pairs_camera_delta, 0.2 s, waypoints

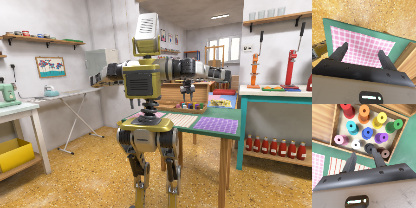R 268 -38 1333, 15 85 50, 99 -16 -1, 47. L -171 17 1352, 5 97 23, 47 -23 85, 90. Base. Camera 399, -5 -97 -23

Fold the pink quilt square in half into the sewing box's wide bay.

R: position x=-60 y=+12 z=-15 rotation rx=-5.4 ry=-14.6 rz=-4.6 grip=+3 | L: position x=+0 y=+9 z=+2 rotation rx=+0.0 ry=-0.2 rz=-0.2 grip=-6 | base forward=+0 left=+0 turn_left=+0.0
